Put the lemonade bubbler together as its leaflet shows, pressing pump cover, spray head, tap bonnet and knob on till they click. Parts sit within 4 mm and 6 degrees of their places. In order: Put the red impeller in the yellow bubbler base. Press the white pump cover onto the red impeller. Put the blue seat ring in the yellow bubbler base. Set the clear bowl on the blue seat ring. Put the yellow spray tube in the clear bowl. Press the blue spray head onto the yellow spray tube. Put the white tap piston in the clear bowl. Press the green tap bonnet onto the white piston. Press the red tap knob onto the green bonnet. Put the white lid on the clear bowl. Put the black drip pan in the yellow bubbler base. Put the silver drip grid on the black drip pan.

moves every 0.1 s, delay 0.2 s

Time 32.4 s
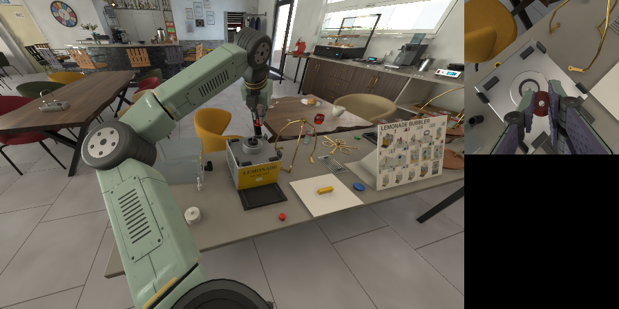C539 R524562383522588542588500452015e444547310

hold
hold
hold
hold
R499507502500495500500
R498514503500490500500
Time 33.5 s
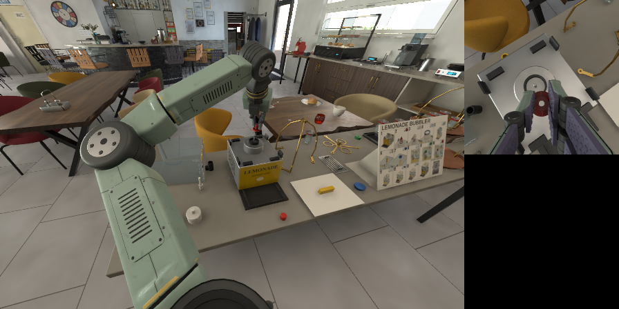C539 R523569384514588545595500469015e443547310

R500514500
R500510500
R499506500
R500503500
R500502500
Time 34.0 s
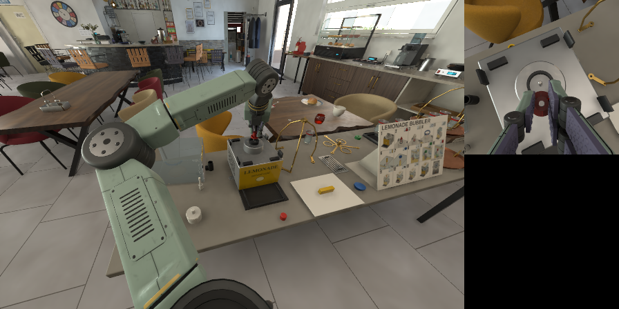C539 R522578385508588546598500482015e443548310

hold
hold
hold
R502502511
R503506521
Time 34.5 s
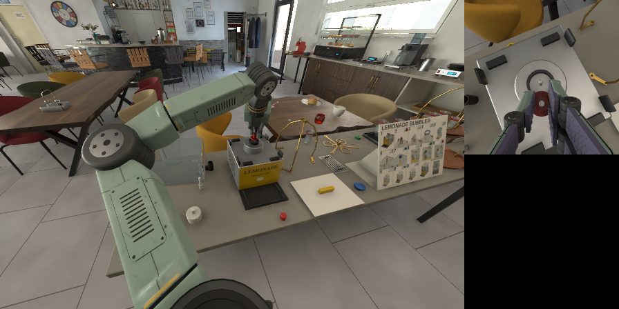C539 R522579385509588546598500481015e443549310

R503510521
R502510514
R500508506
R500506502
R500505500
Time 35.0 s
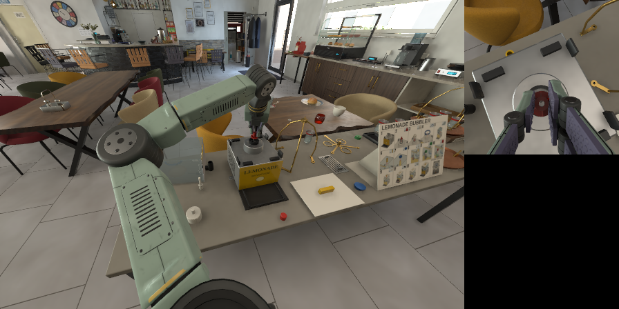C539 R523582393509588546598500481015e446550313

R500505500
hold
hold
hold
R500504500
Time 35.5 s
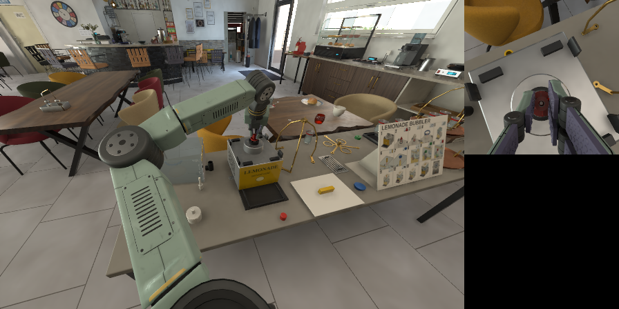C539 R523585393509588546598500481015e446552314

R500507500
R500509500
R500508499
hold
R500502500
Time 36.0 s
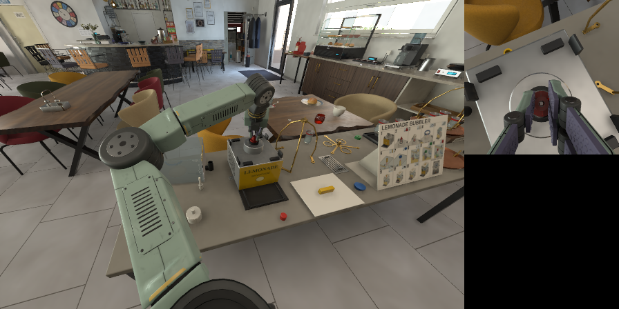C539 R523588393509588546598500481015e445553314

hold
hold
R500500500500500500515
hold
hold
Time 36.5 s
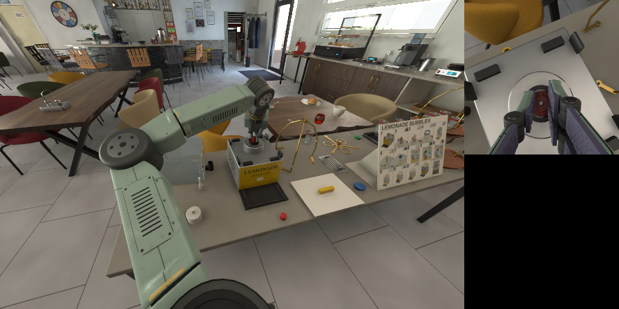C539 R523589393509588546598500481015e445553314

hold
hold
hold
R500486500
R498473497500498500500
R488473487500492500500
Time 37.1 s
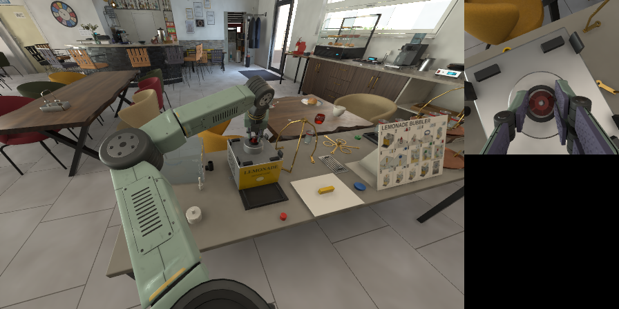C539 R523589393509588546598500481030e445553314

R477484478500486500500
R470495473500483500500
R469502471499481500500e479494479
R468507469499480500500e480501482
R468509470499481500500e480511487
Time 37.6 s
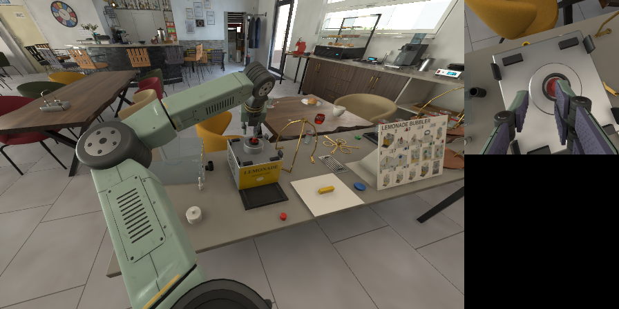C539 R515579385501588547600500498030e441546308

R468510470499481500500e481511486
R468511470499481500540e483504483
R468511470499481501540e483499479
R467513469499480501540
R469516471499481500540
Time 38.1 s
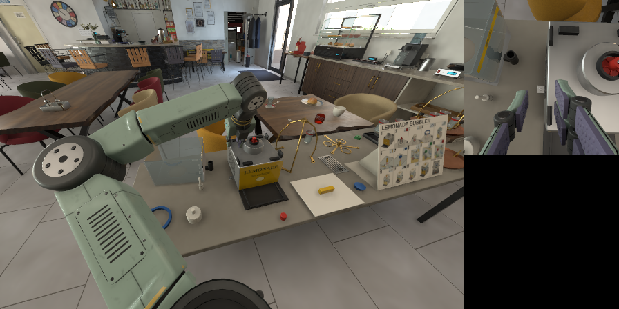C539 R499583370486588545595499531030e431549298

R469520471499481500537
R472523472499481500500
R475525473499481500500
R478526474499481500500
R479525475499481500500
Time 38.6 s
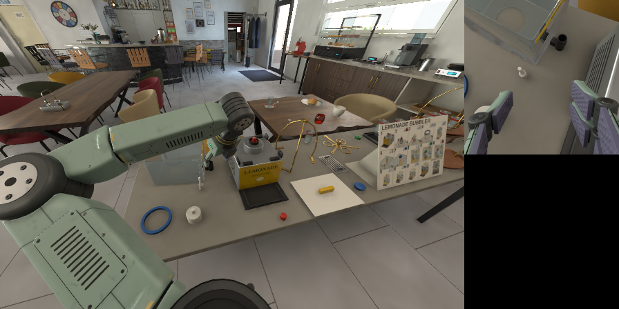C539 R483592355472588537579499561069e422549287

R480526474500481500500
R480526475500481500500
R481526475499481500500e496494486
R481527476499481500500e497490485
R481529475499482500500
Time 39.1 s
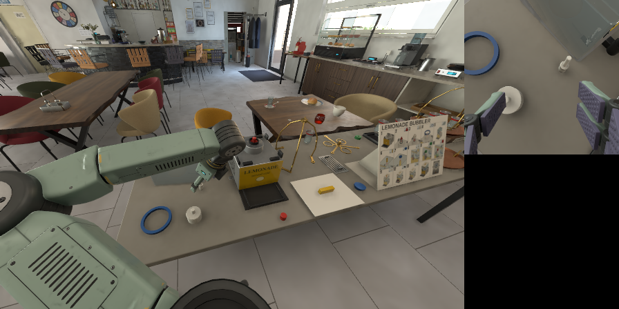C539 R471606341461589525553499585080e417552279

R483529477499484500500
R488529484500488500500
R494526492500493500500
R498516497
R500505499
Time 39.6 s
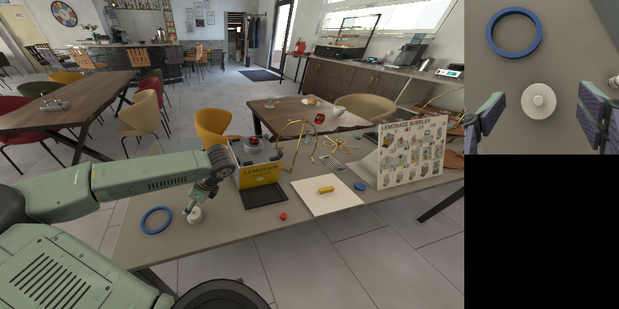C539 R462621330455589512526500597080e415552274

hold
hold
R500513501
R500526502
R500531501
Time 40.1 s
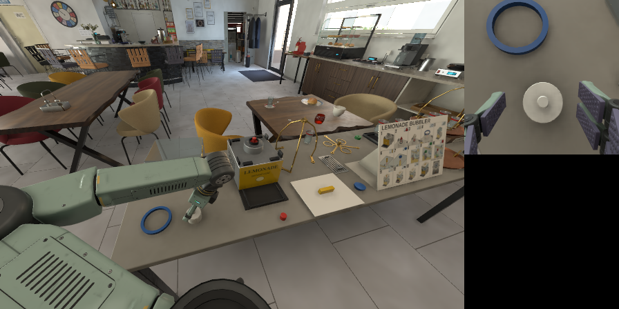C539 R462625329455589511524500597080e414554274

R500526500
R500516499
hold
hold
hold
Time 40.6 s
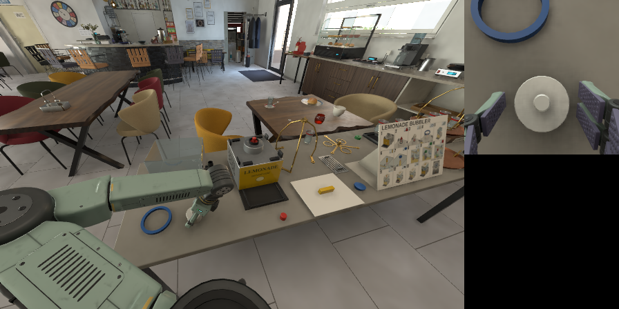C539 R462637329455589511524500597080e414560278

hold
R500500501500500500460
R500500500500500500460
R500500500500500500460
R500500500500500500460
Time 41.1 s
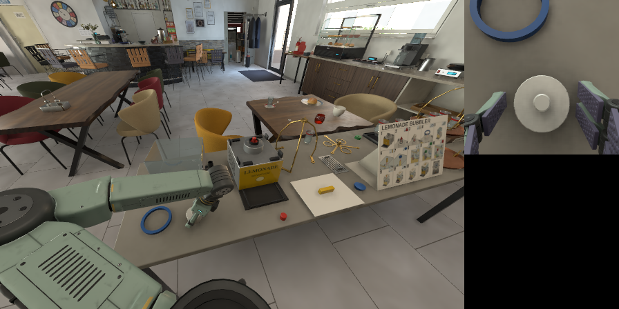C539 R462637329455589511524500597076e414560278

R500500500500500500460
R500500500500500500460
R500500500500500500490
R500500500500500500490
R500498500500500500490
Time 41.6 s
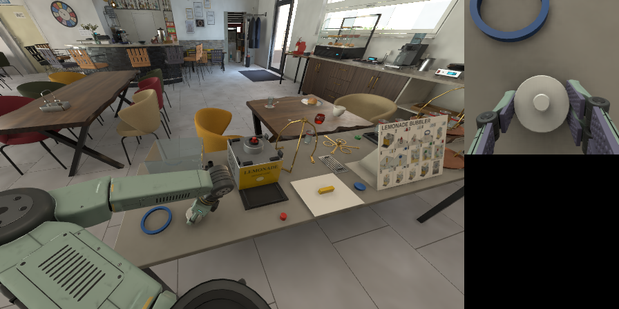C539 R462637329455589511524500597054e414560278

R501486501
R502472503500502500500
R508462509500509500500
R514461515500515500500
R517462519500518500500
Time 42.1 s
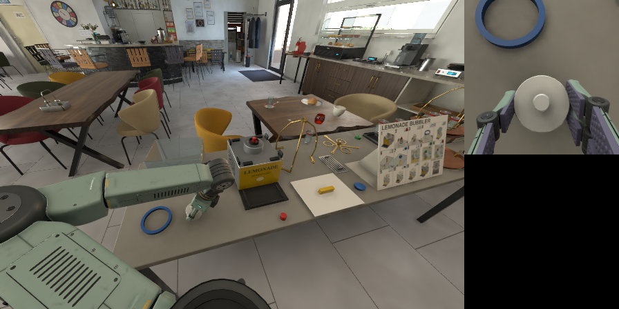C539 R463629330456589512527500596054e414557276

R518464520500519500500
R518467520500519500500
R518469520500519500500
R518470520500519500500
R518469521500519500500
